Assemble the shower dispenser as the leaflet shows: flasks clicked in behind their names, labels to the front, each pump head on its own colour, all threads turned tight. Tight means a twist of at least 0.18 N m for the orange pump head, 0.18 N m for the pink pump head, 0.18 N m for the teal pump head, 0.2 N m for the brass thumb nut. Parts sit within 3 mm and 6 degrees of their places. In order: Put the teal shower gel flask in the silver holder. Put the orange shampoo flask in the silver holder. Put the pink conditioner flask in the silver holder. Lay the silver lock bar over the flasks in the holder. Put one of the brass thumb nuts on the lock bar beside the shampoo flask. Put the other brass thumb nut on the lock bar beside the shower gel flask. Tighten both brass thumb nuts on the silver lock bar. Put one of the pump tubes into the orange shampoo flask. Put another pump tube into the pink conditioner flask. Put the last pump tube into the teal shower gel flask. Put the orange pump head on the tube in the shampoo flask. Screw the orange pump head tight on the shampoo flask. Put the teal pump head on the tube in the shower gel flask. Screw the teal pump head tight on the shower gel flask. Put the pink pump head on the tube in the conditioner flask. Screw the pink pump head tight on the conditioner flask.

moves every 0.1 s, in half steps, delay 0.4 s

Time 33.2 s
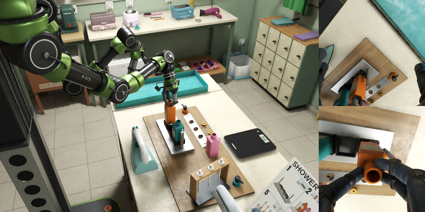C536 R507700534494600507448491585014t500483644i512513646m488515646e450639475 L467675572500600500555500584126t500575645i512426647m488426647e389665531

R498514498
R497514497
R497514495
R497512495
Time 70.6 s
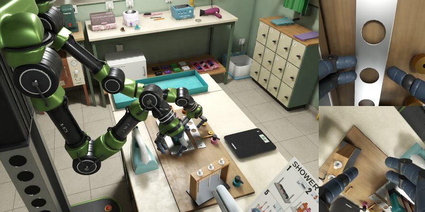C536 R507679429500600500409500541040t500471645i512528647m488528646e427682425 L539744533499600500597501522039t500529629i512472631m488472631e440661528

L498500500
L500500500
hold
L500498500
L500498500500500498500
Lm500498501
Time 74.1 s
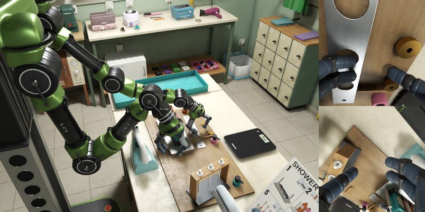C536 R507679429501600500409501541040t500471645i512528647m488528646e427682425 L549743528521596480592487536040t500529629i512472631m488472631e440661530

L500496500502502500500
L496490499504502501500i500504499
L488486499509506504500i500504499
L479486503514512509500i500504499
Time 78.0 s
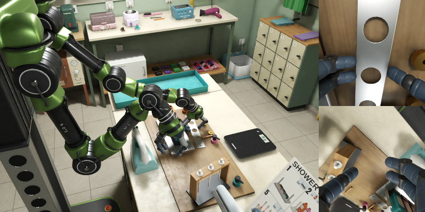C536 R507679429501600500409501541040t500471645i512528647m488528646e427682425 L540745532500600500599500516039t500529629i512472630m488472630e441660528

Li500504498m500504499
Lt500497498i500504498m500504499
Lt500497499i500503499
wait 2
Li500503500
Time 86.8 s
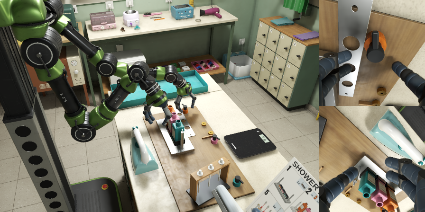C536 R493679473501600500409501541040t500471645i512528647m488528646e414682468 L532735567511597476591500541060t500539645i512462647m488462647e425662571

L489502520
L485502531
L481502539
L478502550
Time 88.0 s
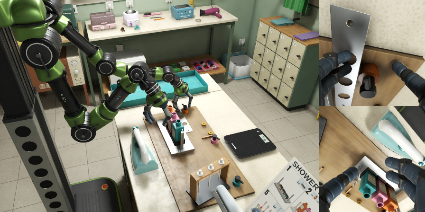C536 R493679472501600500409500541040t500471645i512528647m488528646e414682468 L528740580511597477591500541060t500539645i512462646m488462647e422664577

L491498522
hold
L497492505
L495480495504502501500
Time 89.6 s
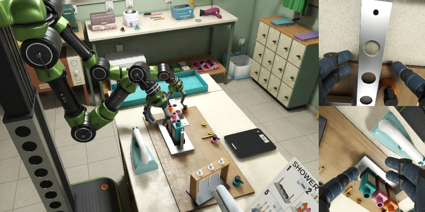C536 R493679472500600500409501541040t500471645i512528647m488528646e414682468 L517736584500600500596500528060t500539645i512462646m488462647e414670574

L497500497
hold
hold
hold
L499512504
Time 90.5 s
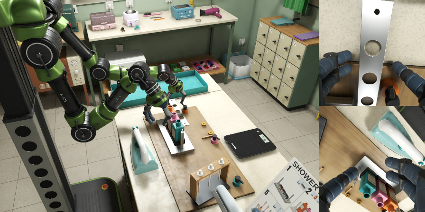C536 R493679472501600500409501541040t500471645i512528647m488528646e414682468 L517736583500600500596500528060t500539645i512462646m488462647e414670573

hold
hold
hold
Lt500496500i500504500m500504500
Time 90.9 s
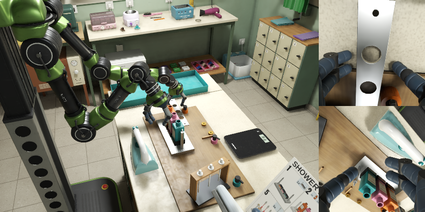C536 R494679472501600500409501541040t500471645i512528647m488528646e414682468 L517742584500600500596500527060t500539645i512462646m488462647e415669574

Lt500495500i500505500m500505500
L498500500t500495500i500505500m500505500
Lt500495500i500505500m500505500
Lt500495500i500505500m500505500
Lt500495500i500505500m500505500
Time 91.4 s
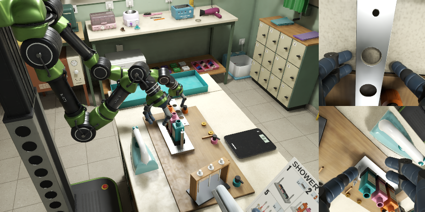C536 R493679472501600500409501541040t500471645i512528647m488528646e414682468 L517743584500600500596500527056t500537645i512464647m488463647e415669574

Lt500495500i500505500m500505500
Lt500495500i500505500m500505500
Lt500497499i500502499m500503499
Lt500490497i500508498m500508498
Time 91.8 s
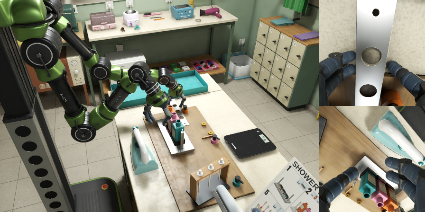C536 R493679472500600500409501541040t500471645i512528647m488528646e414682468 L517743584500600500596500527045t500531645i512469647m488469647e415669574

Lt500483494i500513496m500514496
Lt500481494i500515496m500515496
L498494502t500481494i500516496m500516496
L498484500
L498474500
L496466499
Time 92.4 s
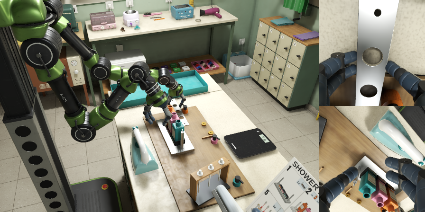C536 R494679472500600500409501541040t500471645i512528647m488528646e414682468 L517743584500600500596500527039t500528645i512472646m488472647e415669574

L496466499
L496474499502500500500
hold
hold
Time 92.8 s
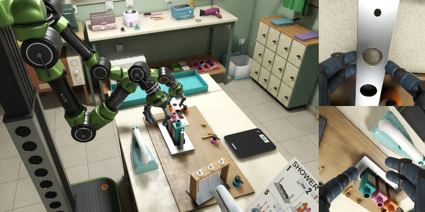C536 R494679472501600500409501541040t500471645i512528647m488528646e414682468 L517741584500600500596500527038t500527645i512472646m488472647e415669574

hold
hold
hold
L496482501t500479493i500518495m500519494
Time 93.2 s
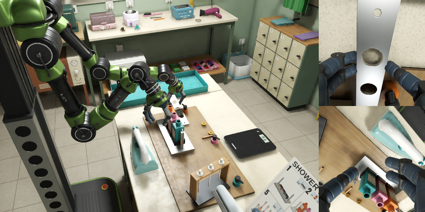C536 R493679472501600500409501541040t500471645i512528647m488528646e414682468 L517737584500600501596500527038t500527645i512472646m488472647e414670574

L494466501t500478492i500519495
L494446501
L496432499498500500500
L496420499496498499500
L496414501494498499500
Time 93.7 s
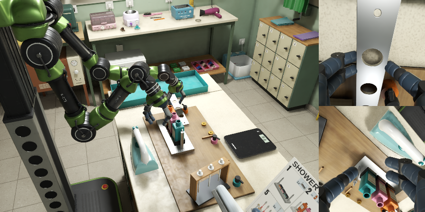C536 R494679472500600500409501541040t500471645i512528647m488528646e414682468 L517736584500600501596500527038t500527645i512472646m488472647e414670574

L496410501492498500500
L496408501490498500500
L498408502490498500500
L496410501490498500500
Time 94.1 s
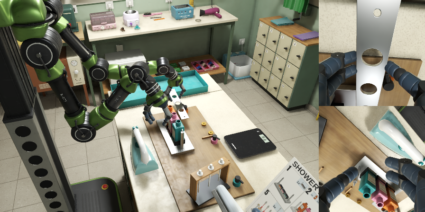C536 R493679472500600500409501541040t500471645i512528647m488528646e414682468 L516724584500600500596500528038t500527644i512472646m488472647e413671574

L498420502490498500500
L496436501492498500500
L496460501
hold
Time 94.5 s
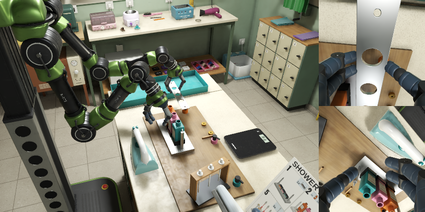C536 R493679472500600500409500541040t500471645i512528647m488528646e414682468 L516709584501600494596501529038t500527644i512472646m488472647e413670575

hold
hold
hold
L496496474
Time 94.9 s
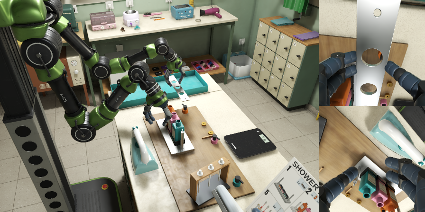C536 R493679472500600500409501541040t500471645i512528647m488528646e414682468 L516700584501600490595502530038t500527644i512472646m488472647e416669576

L492492445498500500500
L486490411
L483488387
L482488373
L481488368
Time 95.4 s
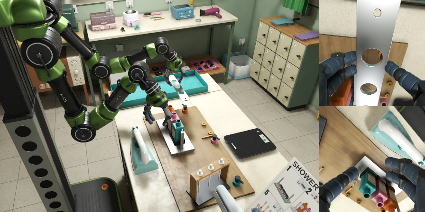C536 R494679472501600500409501541040t500471645i512528647m488528646e414682468 L516699584501600490595502530038t500527644i512472646m488472647e416669576

L479488366
L481488368t500479493m500520494
L481496368
L483506377
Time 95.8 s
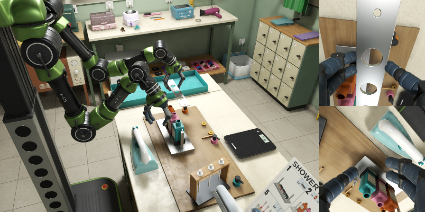C536 R493679472500600500409501541040t500471645i512528647m488528646e414682468 L514698566501599490595502530038t500527644i512472646m488472647e414670569

L484526408
L488538444
L493534476
hold
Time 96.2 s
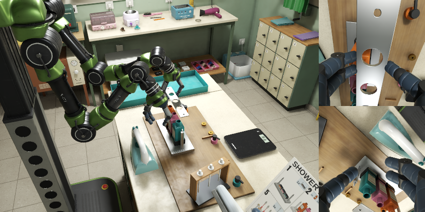C536 R494679472500600500409501541040t500471645i512528647m488528646e414682468 L511696544501599490595502530038t500527644i512472646m488472647e413670561

L498506500498500500500
hold
hold
hold
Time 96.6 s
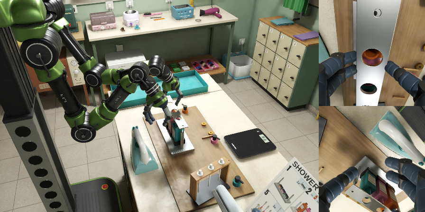C536 R494679472500600500409500541040t500471645i512528647m488528646e414682468 L509702531501600490595502530038t500527644i512472646m488472647e412670556

L496498501
L493502503
L493506503
L495510503
L496510501
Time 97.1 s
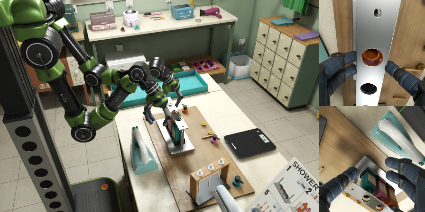C536 R494679472500600500409500541040t500471645i512528647m488528646e414682468 L509703531501599489595502530038t500527644i512472646m488472647e412670556

L498512502
L498512502
L498512502
L498512502
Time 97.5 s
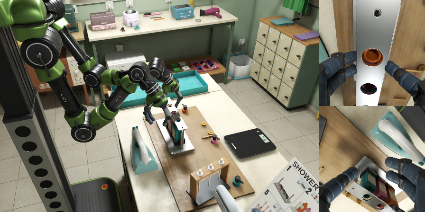C536 R494679472500600500409500541040t500471645i512528647m488528646e414682468 L509704531501599489595502530038t500527644i512472646m488472647e411670557

L498512502
L498512502
L498512502
L498512502
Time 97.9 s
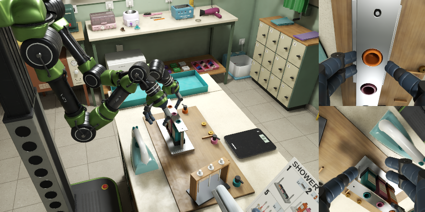C536 R494679472500600500409500541040t500471645i512528647m488528646e414682468 L509706531501599489595502530038t500527644i512472646m488472647e411671557

L496510501
hold
L498498502
hold
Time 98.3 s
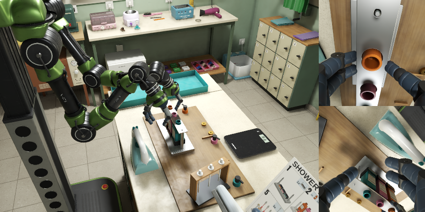C536 R494679472500600500409500541040t500471645i512528647m488528646e414682468 L509709531501599489595502530038t500527644i512472646m488472647e410671557

hold
hold
hold
hold
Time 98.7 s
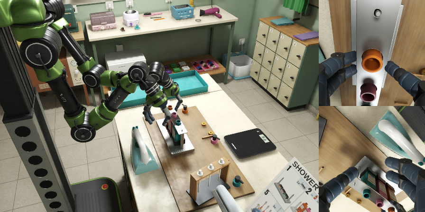C536 R493679472501600500409501541040t500471645i512528647m488528646e414682468 L509709531501599489595502530038t500527644i512472646m488472647e410671557

Rt500501500i500499500m500499500 Lt500485496i500513497m500515496
Rt500505499i500496499m500497499 Lt500496499i500504499m500504499
Rt500501500i500499500m500499500 Lt500501500i500499500m500499500
Lt500502500i500498500m500498500
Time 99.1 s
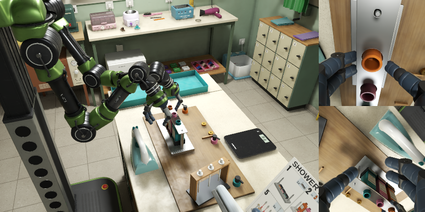C536 R494679472501600500409501541040t500471645i512528647m488528646e414682468 L509709531501599489595503530038t500527644i512472646m488472647e410671557

Lt500503500i500497500m500497500
Ri500501500 Lt500504500i500496500m500495500
Lt500508501i500492501m500493500
Li500494501
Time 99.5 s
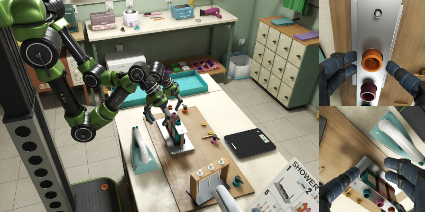C536 R494679472501600500409501541036t500473645i512526646m488527646e414682468 L509709531501599489595502530040t500529645i512471646m488471647e410671557

Lm500497500
Li500499500
R503500505 L498492502
R522506519500502500500 L498470502
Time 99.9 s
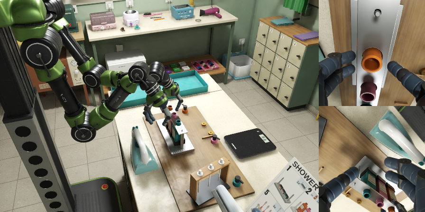C536 R494679472500600500409500541038t500472645i512527647m488527646e414682468 L509709531501599489595502530050t500533645i512467646m488466647e410671557

R547516535500506500500 L495442503
R575524556500508500500 L493412513500498500500
R595532571500510500500 L486396526500496502500
R605534578500512500500 L476394550502490502500
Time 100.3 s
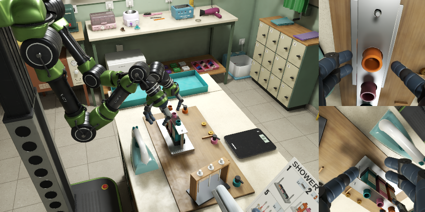C536 R494679472500600500409500542038t500472645i512527647m488527646e414682468 L509709531501599489595502530057t500538646i512463647m488463647e410671557

R609536580500512498500 L463408574502486502500
R611536581500512498500 L451430596503482503500
R608536582500512498500 L442450608503480503500
R610536583500514498500 L441460616503476503500
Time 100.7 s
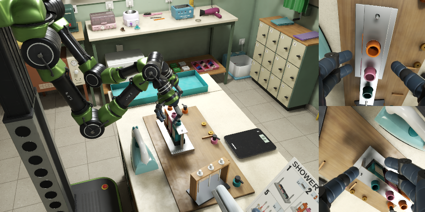C536 R507684481500600500411500546038t500472645i512527647m488527646e422680471 L507694534501599489595502531057t500538646i512463647m488463647e412670557

R610536583500514498500 L440466618505476503500
R611536581500512498500 L440470618505476505500
R611536579502512498500 L440470618505476505500
R611536579503512497500 L440470618503476503500
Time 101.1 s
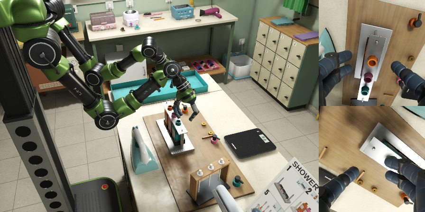C536 R526690495499600500415499552038t500472645i512527647m488527646e436674478 L500683549501600491591503541057t500538646i512463647m488463647e411671561

R606534576503512497500 L440470618503476503500
R590528566501510496500 L438470617505476503500
R568520551500508498500 L438470617505476503500
R540510530 L441468616505476503500
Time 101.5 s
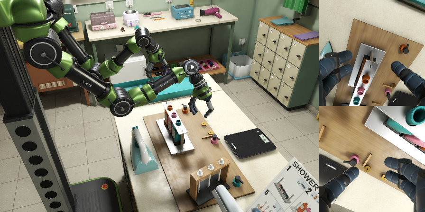C536 R546697508499600500419499559038t500472645i512527647m488527646e452663486 L491677569501600493584503553057t500538646i512463647m488463647e407674567

L441470616506476501500
R502500502 L441468614506478501500
L439468613504478501500
L442468612504478501500
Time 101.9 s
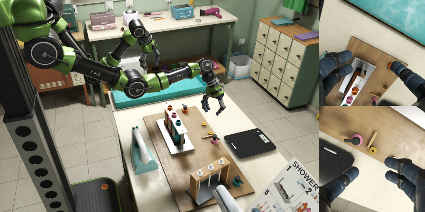C536 R561702519499600500422499563038t500472645i512527647m488527646e467646495 L481672589500600495576503565057t500538646i512463647m488463647e404675573

L444472608504478501500
L452476592504480501500
L463480572504484501500
L478486542
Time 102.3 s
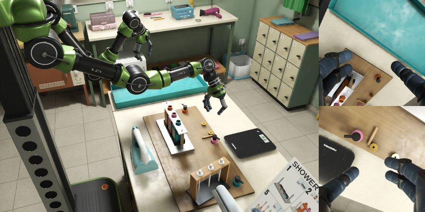C536 R562703520500600500423499563038t500472645i512527647m488527646e469641496 L471667609501600497567502575057t500538646i512463647m488463647e403675580

L488492518
hold
hold
hold
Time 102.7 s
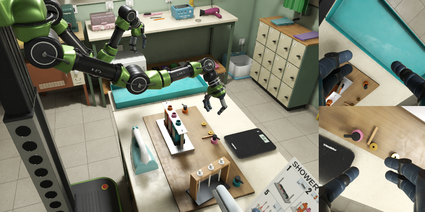C536 R562703520500600500423500563038t500472645i512527647m488527646e469641496 L464663624501600499558501581057t500538646i512463647m488463647e403674587

hold
hold
hold
R497496497
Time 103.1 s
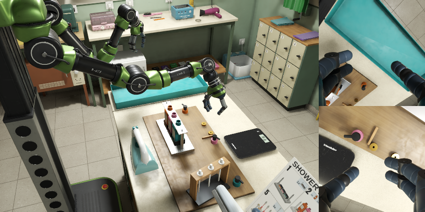C536 R562703520500600500423500563038t500472645i512527647m488527646e469641496 L463663625500600499557500582057t500538646i512463647m488463647e403674588

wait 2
R497498497
R497502497 L498502500
R497512497e504508501 L498514500e504512501
R497528497e504524501 L498530498e504528501
R497544497e504538501 L498546498e502544500
R498558498e506542501 L498558498e498552498
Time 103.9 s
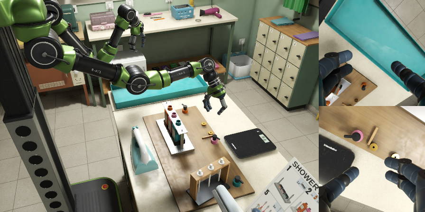C536 R562702520500600500423500563038t500472645i512527647m488527646e469642496 L463663625500600500557500582057t500538646i512463647m488463647e403674588

R498560500e505544503 L498560500e498554498
R498560500e505546503 L498560500e498556498
R496554499e504548501 L498554500e502554500
R497552497e504548501 L497552497e504552501
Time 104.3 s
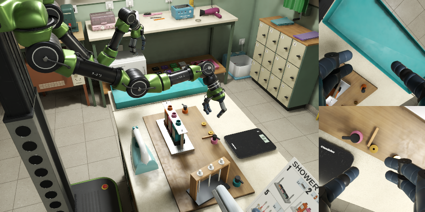C536 R562708520500600500423500563038t500472645i512527647m488527646e469646496 L463669625500600500557500582057t500538646i512463647m488463647e403678588

R497552497e504548501 L497552497e504552501
R497552497e504548501 L498552498e504552501
R497552497e504548501 L498552498e504552501
R498552500e504546501 L498552500e504552501
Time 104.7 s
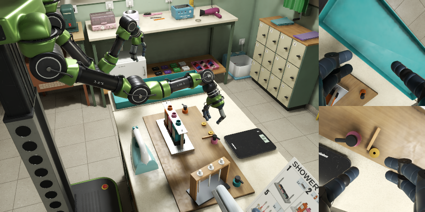C536 R562718520500600500423500563038t500472645i512527647m488527646e469655496 L463679626500600500557500582057t500538646i512463647m488463647e402687588

R498550500e504548501 L498550500e506552501
R498540500e504550501 L498542500e511550505
R496526499e502538500 L498528498e511536505
hold
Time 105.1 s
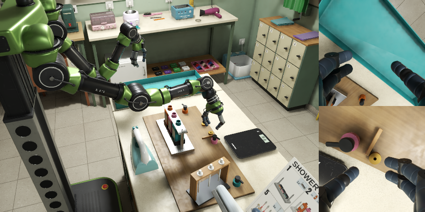C536 R562728520500600500423500563038t500472645i512527647m488527646e469664496 L463688625500600500557500582057t500538646i512463647m488463647e402697587

hold
R497500497
hold
hold
